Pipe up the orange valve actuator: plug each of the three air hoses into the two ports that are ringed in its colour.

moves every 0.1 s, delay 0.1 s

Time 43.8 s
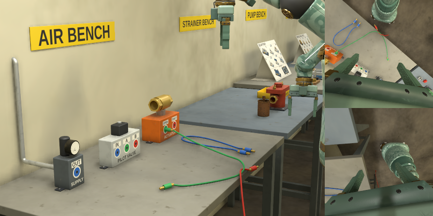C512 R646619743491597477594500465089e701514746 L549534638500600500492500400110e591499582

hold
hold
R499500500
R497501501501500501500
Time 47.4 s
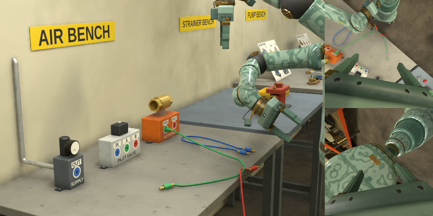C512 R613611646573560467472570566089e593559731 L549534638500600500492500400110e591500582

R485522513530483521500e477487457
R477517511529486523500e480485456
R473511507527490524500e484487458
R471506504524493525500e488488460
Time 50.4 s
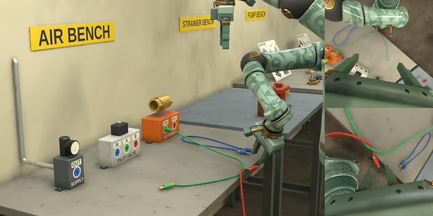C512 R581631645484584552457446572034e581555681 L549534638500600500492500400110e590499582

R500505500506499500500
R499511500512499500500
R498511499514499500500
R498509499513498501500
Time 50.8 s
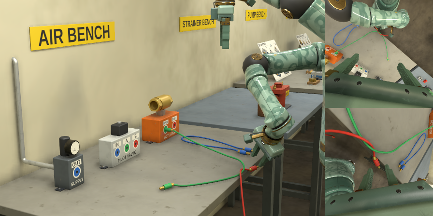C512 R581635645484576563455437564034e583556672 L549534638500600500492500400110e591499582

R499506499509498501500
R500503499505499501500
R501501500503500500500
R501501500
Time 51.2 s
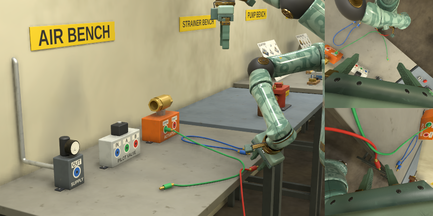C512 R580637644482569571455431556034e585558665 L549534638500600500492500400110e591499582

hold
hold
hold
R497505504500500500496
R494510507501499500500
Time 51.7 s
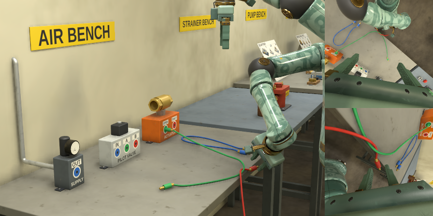C512 R580637644482569571455431556034e585559665 L549534638500600500492500400110e591499582

R493512508
R494510507
R495507506
R496505504
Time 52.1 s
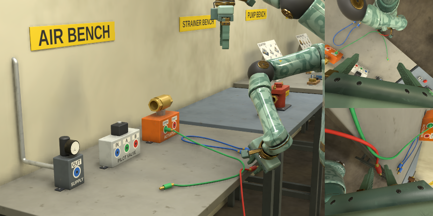C512 R577642648482568571454430555030e585561667 L549534638500600500492500400110e590499582

hold
hold
R501500500500500500470
hold
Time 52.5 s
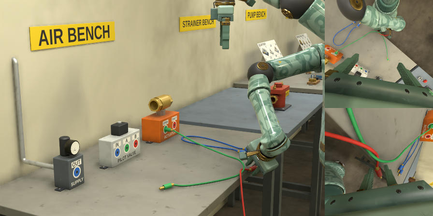C512 R577643648482568571454430555025e585562667 L549534638500600500492500400110e591499582

hold
R500499500
hold
hold
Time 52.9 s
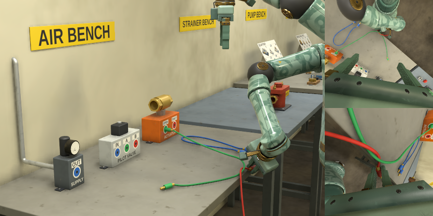C512 R577643649482568571454430555014e585562667 L549534638500600500492500400110e590499582

hold
R501494500
R500487500
R499481504498496498500
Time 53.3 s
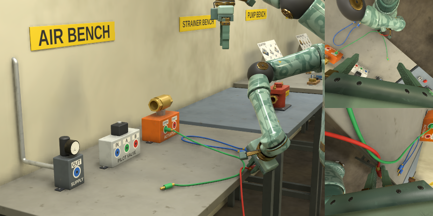C512 R577641649482568571454430555014e585560668 L549534638500600500492500400110e590499582

R497478510497491497500
R493477520497487496500
R490478526497484495500
R488481530496483494500e494476545
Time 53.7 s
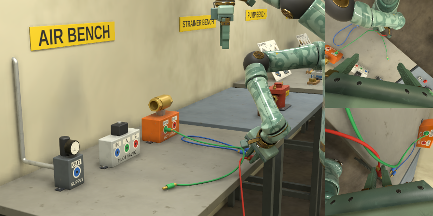C512 R574632655475572564443435550014e581548680 L549534638500600500492500400110e590499582

R486483532497483493500
R486486533497483493500
R486488533497483494500
R485489534498483494500
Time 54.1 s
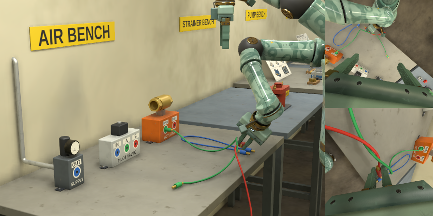C512 R568625669466578552425444536014e582539701 L549534638500600500492500400110e590499582

R485490534499483493500
R486492534499483493500
R486493534499483493500
R485494535499483493500
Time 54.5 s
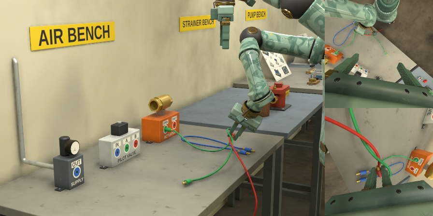C512 R562622683462583541413453516014e589532721 L549534638500600500492500400110e590499582

R485495535500483493500
R485496535501483493500
R485497535501483493500e527502540
R485498535501482493500e528510539
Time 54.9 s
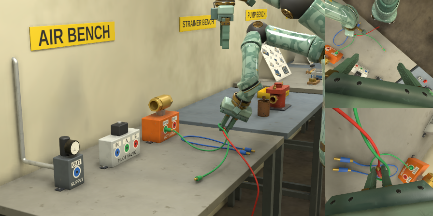C512 R555620699462587531408462492014e600530738 L549534638500600500492500400110e590499582

R485499535502482493500e527514535
R484500536503482493500e526516529
R484501535503483494500e521516522
R484502535503483494500e517515517
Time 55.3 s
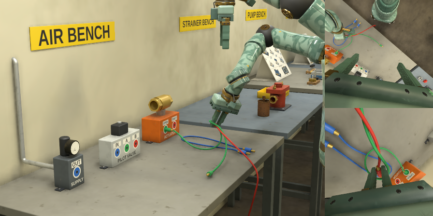C512 R549620714464591523410472467014e611536751 L549534638500600500492500400110e591499582

R483503535504482494500e513513512
R483505535505482494500e507512507
R482506534505482494500e503508503
R482509533505482494500e498512500
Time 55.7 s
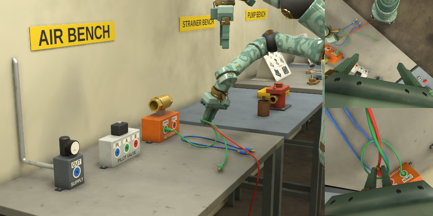C512 R541622729467593519420483443014e615541754 L549534638500600500492500400110e591500582

R480510531505482495500e496511498
R479513529506482496500
R477514527506483496500
R480511521505486497500
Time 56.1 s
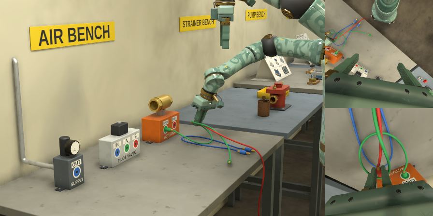C512 R532627743470594517437493423014e611546752 L549534638500600500492500400110e591499582

R484508514504489498500
R489505508503492499500
R493503504502496500500
R496501502501498500500
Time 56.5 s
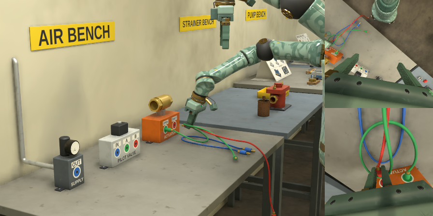C512 R526631748470594517449499414014e607549749 L549534638500600500492500400110e591499582

hold
hold
hold
hold
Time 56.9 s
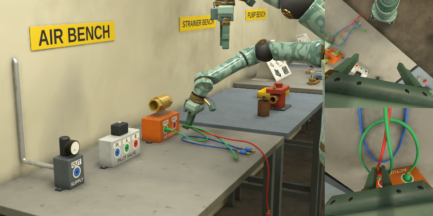C512 R525631749470594517449500414014e607549748 L549534638500600500492500400110e591499582

hold
hold
hold
hold
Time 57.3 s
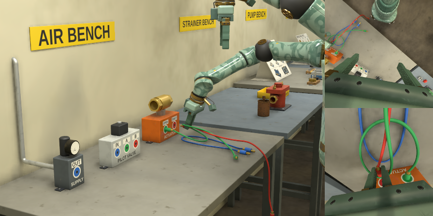C512 R525631749470594517449500414014e607549748 L549534638500600500492500400110e591500582

hold
hold
hold
hold
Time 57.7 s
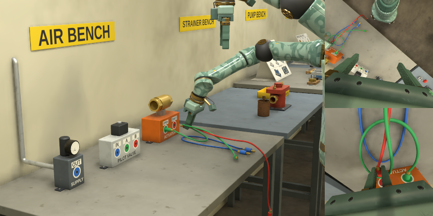C512 R525631749470594517449500414014e607549748 L549534638500600500492500400110e591500582

hold
hold
hold
hold
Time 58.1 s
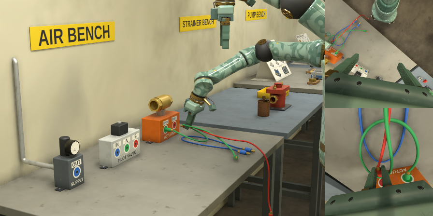C512 R525631749470594517449499414014e607549748 L549534638500600500492500400110e591499582

hold
hold
hold
hold
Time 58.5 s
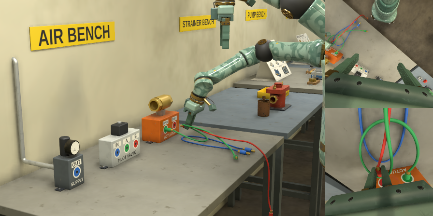C512 R525631749470594517449499414014e607549748 L549534638500600500492500400110e591499582

hold
hold
hold
hold
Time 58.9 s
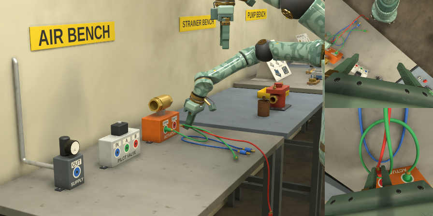C512 R525631749470594517449499414014e607549748 L549534638500600500492500400110e591499582

hold
hold
hold
hold
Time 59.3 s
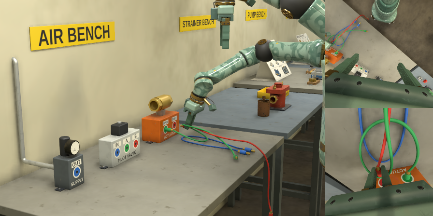C512 R525631749470594517449499414014e607549748 L549534638500600500492500400110e591499582

hold
R505500498499500496500
R511502495496500492500
R515503492494500489500
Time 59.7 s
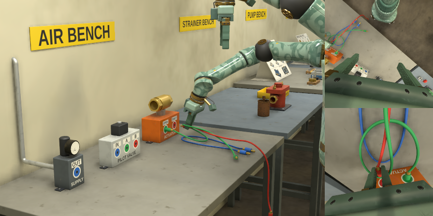C512 R526631748474595516450500414014e606549748 L549534638500600500492500400110e591499582

R518504490493500487500
R520504489492500486500
R520504489492500486500
R517504491494500488500
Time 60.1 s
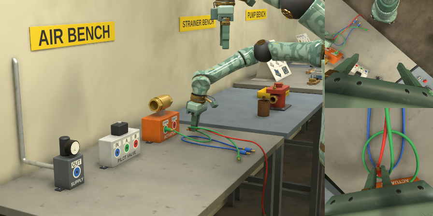C512 R535634743494600503450500413014e604550746 L549534638500600500492500400110e591499582

R512503493495500491500
R508502495497500494500
R505501497498500496500
R503500499
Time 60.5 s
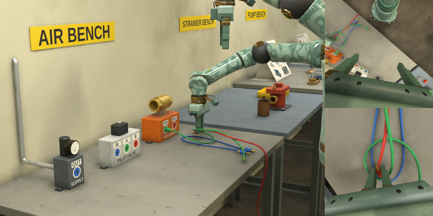C512 R538635741504600498450500413014e603551745 L549534638500600500492500400110e591499582

hold
hold
hold
hold
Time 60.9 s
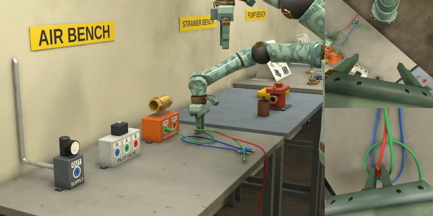C512 R539635741505600497450500413014e603551745 L549534638500600500492500400110e591499582

hold
hold
hold
hold
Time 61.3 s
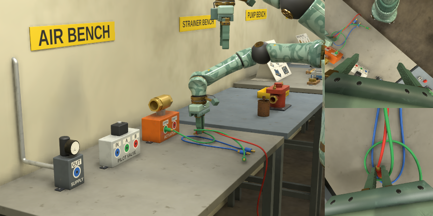C512 R539635741505600498450500413014e603551745 L549534638500600500492500400110e591499582

hold
hold
hold
hold
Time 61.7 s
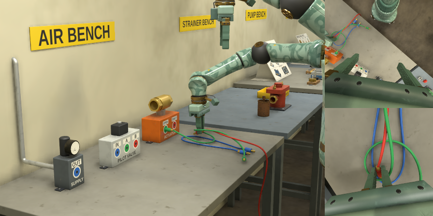C512 R539635741505600498450500413014e603551745 L549534638500600500492500400110e591500582

hold
hold
hold
hold
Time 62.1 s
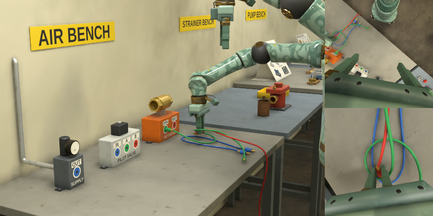C512 R539635741505600498450500413014e603551745 L549534638500600500492500400110e591499582

hold
hold
hold
hold
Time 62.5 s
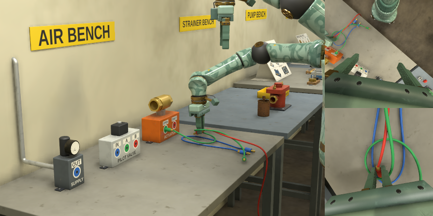C512 R539635741505600498450500413014e603551745 L549534638500600500492500400110e591499582

hold
hold
hold
hold
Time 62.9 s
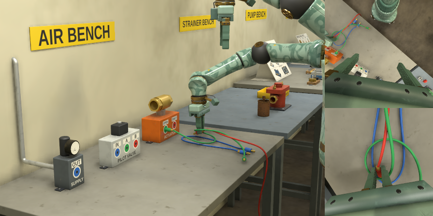C512 R539635741505600498450500413014e603551745 L549534638500600500492500400110e591499582

hold
hold
hold
hold
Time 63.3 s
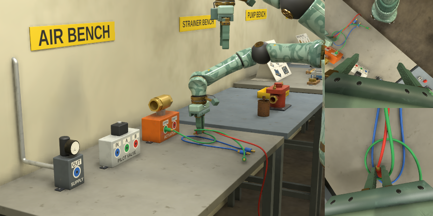C512 R539635741505600498450500413014e603551745 L549534638500600500492500400110e591499582

R501499498498506496500
R502498496496511493500
R501498496495511493500
R499499498495508494500
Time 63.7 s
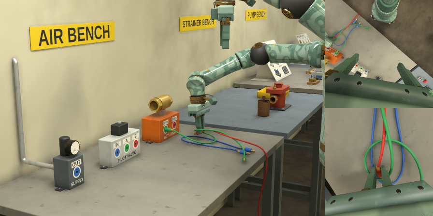C512 R539635740511599493442500419014e600553741 L549534638500600500492500400110e591499582

R495500502498505497500
R491500504501502501500
R488501506503500504500
R486501508504500505500
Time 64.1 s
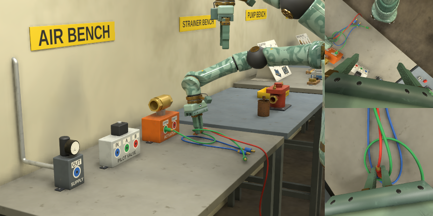C512 R536635741513599490437500423014e597556737 L549534638500600500492500400110e591499582

R486502508505500505500
R487502507505500506500
R489501506504500505500
R492500505503500504500
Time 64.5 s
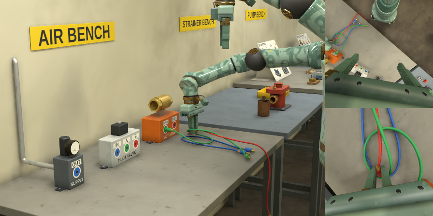C512 R530636744505600496437500423014e595557735 L549534638500600500492500400110e591499582

R495501503502500503500
R498500501
hold
R500499500
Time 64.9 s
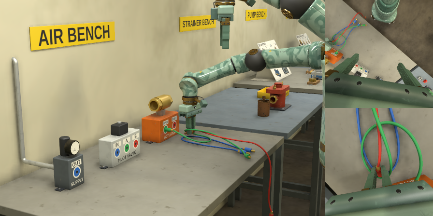C512 R528636745502600499437500423014e595557734 L549534638500600500492500400110e591499582

hold
hold
hold
hold
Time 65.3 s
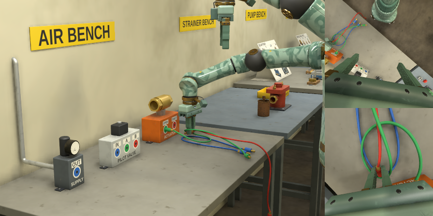C512 R528636745502600499437500423014e595557734 L549534638500600500492500400110e591500582

hold
hold
hold
hold
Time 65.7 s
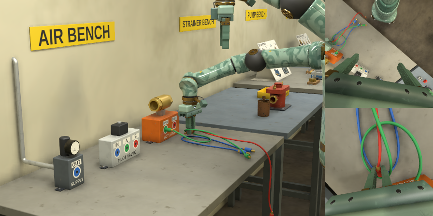C512 R528636745502600499437500423014e595557734 L549534638500600500492500400110e591500582

hold
hold
hold
hold
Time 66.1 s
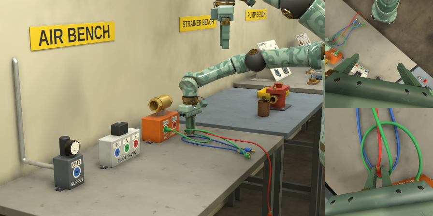C512 R528636745502600499437500423014e595557734 L549534638500600500492500400110e591499582

hold
hold
hold
hold
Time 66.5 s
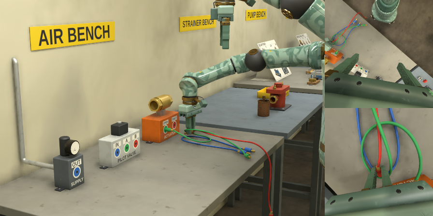C512 R528636745502600499437500423014e595557734 L549534638500600500492500400110e591499582

hold
hold
hold
hold
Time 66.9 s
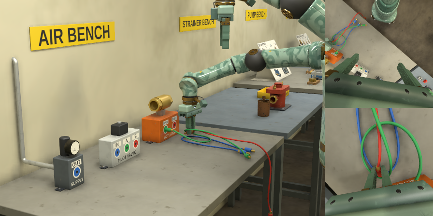C512 R528636745502600499437500423014e595557734 L549534638500600500492500400110e591499582

R509491495499499499500
R519482489497499497500
R528473485496499496500
R532466483496499494500
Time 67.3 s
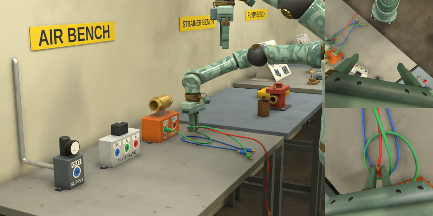C512 R535630742504600496438500422014e601549742 L549534638500600500492500400110e591500582

R533461482495499493500
R532459482495499493500
R531458483495499493500
R530458484495499493500
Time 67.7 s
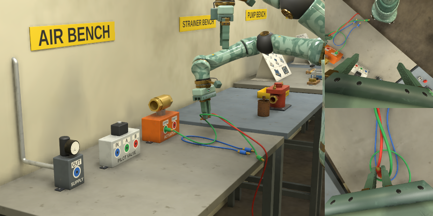C512 R550610733514598489440500420014e610538750 L549534638500600500492500400110e590500582

R530457484495499493500
R530456484495499493500
R529456484495499493500
R527457485496499493500
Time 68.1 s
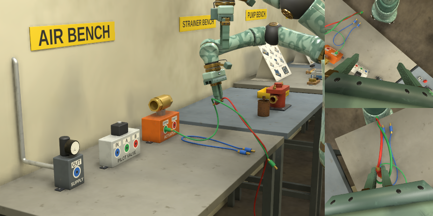C512 R561594728521596484441500419014e618530755 L549534638500600500492500400110e591500582

R523464487496499494500
R518472490497499496500
R511481494498499497500
R507489496
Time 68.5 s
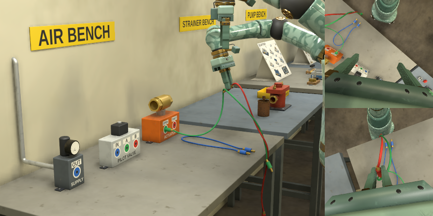C512 R568582723527594481442500418014e622526756 L549534638500600500492500400110e591500582

R504494498499500498500
R502497499
hold
hold
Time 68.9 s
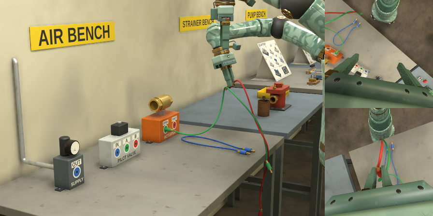C512 R569581723529594480442500418014e622525756 L549534638500600500492500400110e591500582

hold
hold
hold
R501498499
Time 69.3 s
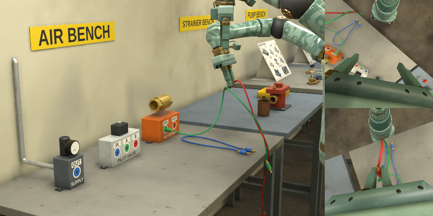C512 R569581723529594480442500418014e622525756 L549534638500600500492500400110e591499582

hold
hold
hold
hold
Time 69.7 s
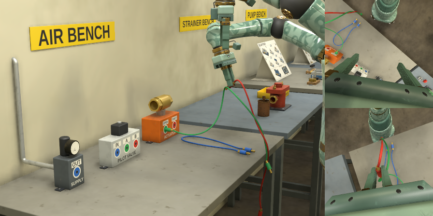C512 R569581723529594480442500418014e623525756 L549534638500600500492500400110e591499582

hold
hold
hold
hold
